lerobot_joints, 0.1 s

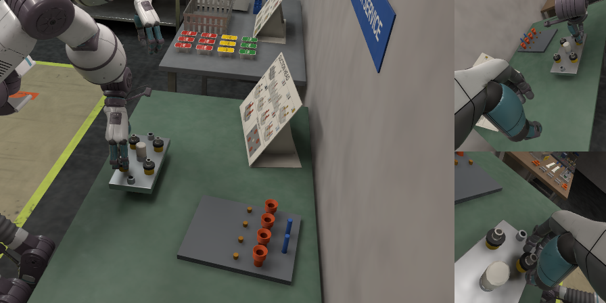R joints 170 -15 -125 111 131 -76 173, 479 130 108, 0 -1 -100, 14 -99 1, 29, tips 12 33 152, 36 84 155, 8 81 153. L joints 104 109 -53 110 126 -78 -39, 452 578 303, 0 0 -100, -71 71 0, 50, tips 21 -23 153, 30 -93 155, 6 -94 154. Torso joints 376. Base. Camera 888 -952 981, -6 81 -59, 99 12 6
{"right_j1.pos": 170.1, "right_j2.pos": -15.5, "right_j3.pos": -125.5, "right_j4.pos": 111.4, "right_j5.pos": 131.0, "right_j6.pos": -76.4, "right_j7.pos": 172.7, "right_grip.pos": 24, "right_thumb_x.pos": 11.9, "right_thumb_y.pos": 33.4, "right_thumb_z.pos": 151.8, "right_index_x.pos": 35.5, "right_index_y.pos": 84.3, "right_index_z.pos": 154.8, "right_middle_x.pos": 7.8, "right_middle_y.pos": 81.1, "right_middle_z.pos": 153.5, "left_j1.pos": 104.4, "left_j2.pos": 109.3, "left_j3.pos": -53.1, "left_j4.pos": 110.0, "left_j5.pos": 126.3, "left_j6.pos": -78.5, "left_j7.pos": -39.4, "left_grip.pos": 42, "left_thumb_x.pos": 21.3, "left_thumb_y.pos": -23.0, "left_thumb_z.pos": 153.2, "left_index_x.pos": 29.7, "left_index_y.pos": -92.8, "left_index_z.pos": 154.6, "left_middle_x.pos": 6.0, "left_middle_y.pos": -93.6, "left_middle_z.pos": 154.3, "t1.pos": 375.5, "forward.pos": 0.0, "left.pos": 0.0, "turn_left.pos": 0.0}

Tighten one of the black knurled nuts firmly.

{"right_j1.pos": 170.5, "right_j2.pos": -12.7, "right_j3.pos": -123.2, "right_j4.pos": 111.1, "right_j5.pos": 130.8, "right_j6.pos": -80.0, "right_j7.pos": 172.2, "right_grip.pos": 37, "right_thumb_x.pos": 19.4, "right_thumb_y.pos": 23.3, "right_thumb_z.pos": 152.8, "right_index_x.pos": 34.0, "right_index_y.pos": 93.4, "right_index_z.pos": 154.8, "right_middle_x.pos": 8.8, "right_middle_y.pos": 92.4, "right_middle_z.pos": 154.0, "left_j1.pos": 104.4, "left_j2.pos": 109.2, "left_j3.pos": -52.9, "left_j4.pos": 110.0, "left_j5.pos": 126.2, "left_j6.pos": -78.5, "left_j7.pos": -39.3, "left_grip.pos": 41, "left_thumb_x.pos": 21.3, "left_thumb_y.pos": -23.1, "left_thumb_z.pos": 153.2, "left_index_x.pos": 29.7, "left_index_y.pos": -92.8, "left_index_z.pos": 154.7, "left_middle_x.pos": 6.0, "left_middle_y.pos": -93.6, "left_middle_z.pos": 154.3, "t1.pos": 375.0, "forward.pos": -0.2, "left.pos": 0.0, "turn_left.pos": 0.0}
